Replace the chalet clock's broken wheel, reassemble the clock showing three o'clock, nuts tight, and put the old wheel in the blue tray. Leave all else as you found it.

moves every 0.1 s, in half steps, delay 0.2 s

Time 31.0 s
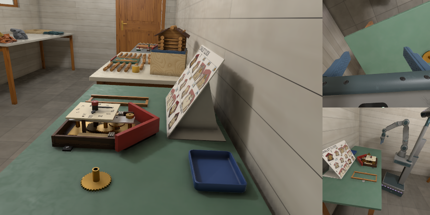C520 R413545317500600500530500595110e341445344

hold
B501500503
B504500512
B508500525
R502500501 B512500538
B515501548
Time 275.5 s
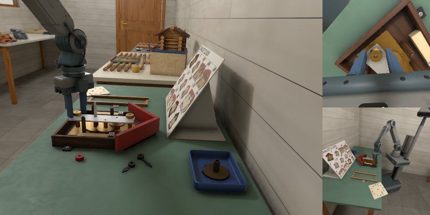C520 R436578431500600500550500586039e401458379

R501500498500388500500
R500500500500388500500e529520467
R500500500500388500500
R498500499500388500500e530526463
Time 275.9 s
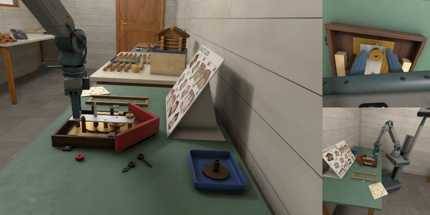C520 R436578431500600500469500595039e406461373

R500498500501388498500
R500500500501388498500
R500500500498388499500e533532468
R500500500498388499500
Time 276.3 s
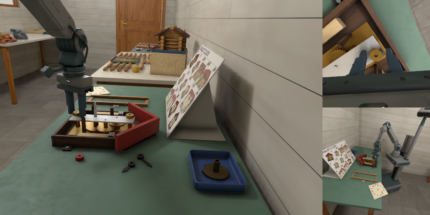C520 R436578431500600500408500540039e412466365

R501500498500388500500
R498500499500388500500e531540468
R500500500500388500500
R500502500501388498500
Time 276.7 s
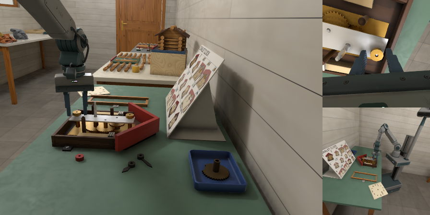C520 R436578431500600500409500458039e419473358

R500500500501386498500e524540476
R500500500500386500500
R500500500500388500500e526544480
R500500500500414500461
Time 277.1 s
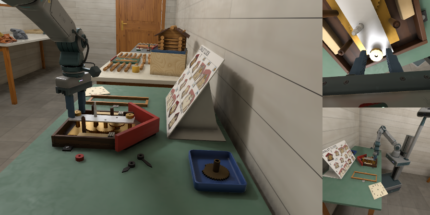C520 R435578431501600500472500404039e425482352

R501500498500458500500
R500500500
hold
R500500500500526500500
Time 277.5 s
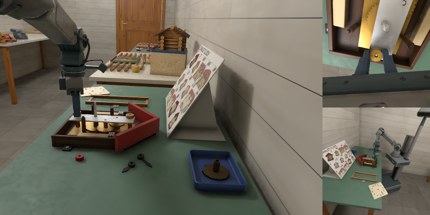C520 R436578431500600500532500405024e429489349

R500500500500572500500e485474511
R500502500500606500500
R500502500500616500500e476458521
R500502500500616500500
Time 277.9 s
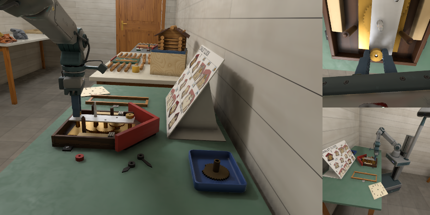C520 R436578431500600500508500400024e427486350

R499502502499616502500e473460527
R499502502499618502500
R499502502499618502500e472464532
R500502503499616502500
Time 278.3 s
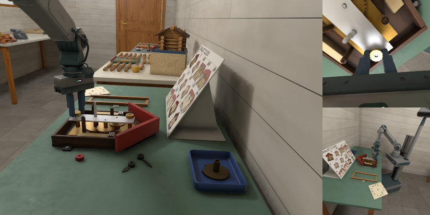C520 R436578430501600500429500430024e421477355

R500502503499616502500
R500502503500616500500e472470534
R500502503500616500500
R502502501502618501500
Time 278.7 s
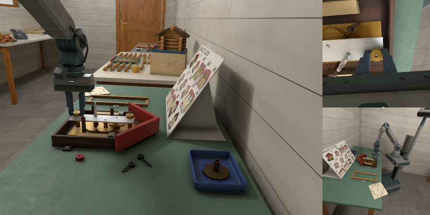C520 R435578430501600500400501499024e415468362

R502504501502618501500
R502504501500616500500e474480536
R502504501500616500500
R502504501500616500500
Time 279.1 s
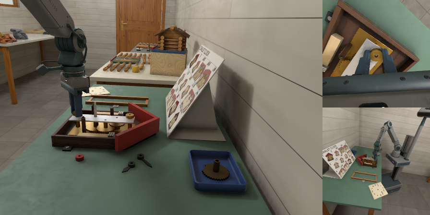C520 R435578430501600500444500583024e408462370

R502504501500616503500e477488533
R503504500502618501500
R503504500500618500500e479492530
R503504500500618500500
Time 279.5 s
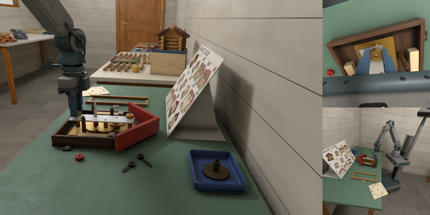C520 R435578431500600500527500596024e402458377

R503504500500618500500
R501504498500594500500
R500504500500548500500
R502504501
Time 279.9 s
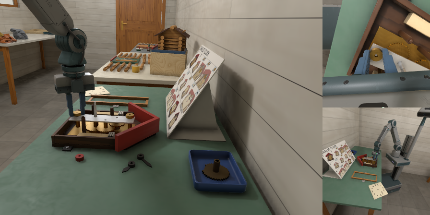C520 R436578431500600500591500542026e397456383

hold
hold
R500502500
R500500500500500500513
hold
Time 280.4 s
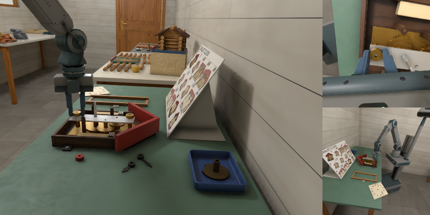C520 R435578431500600500598500522026e395456385

hold
hold
R500498500
R500482500
R499466502
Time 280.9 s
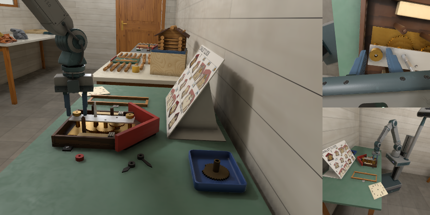C520 R436578431500600500598500522039e395456385

R492462515500496497500
R485470532499486492483
R480486557500464479500e473490519
R472500574499444465500e465492533
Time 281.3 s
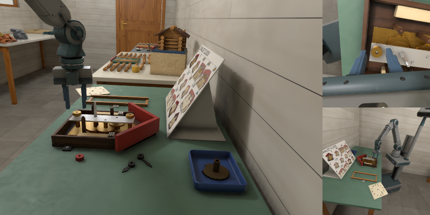C520 R435571433502600500597498524039e392453384

R471506578496432456500e456494550
R472508577491426452500e450496560
R474510573484426451500e451504568
R472512574480428450500e454512574
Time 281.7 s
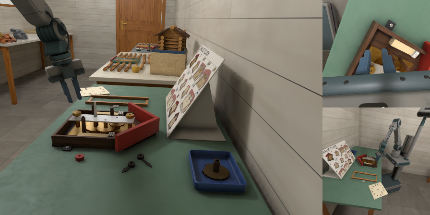C520 R429571448528596504574476562022e384452391

R471512576473430449500e461520578
R471512576468432448500
R471514578464436447500
R468514579461438447500
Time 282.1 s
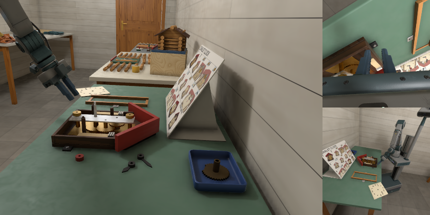C520 R423574464557582511521473594022e375454407

R467514580457440446500
R466514582454444446500
R463516585450448445500
R463518585447450445500
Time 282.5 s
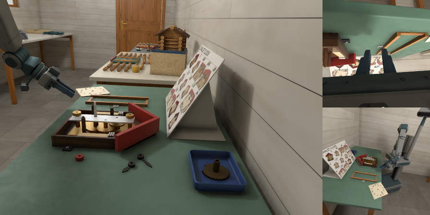C520 R416577482577560521470505595022e368463424

R462520586447454445500
R462520586445458444500
R460522588444462443500
R462522589444466443500
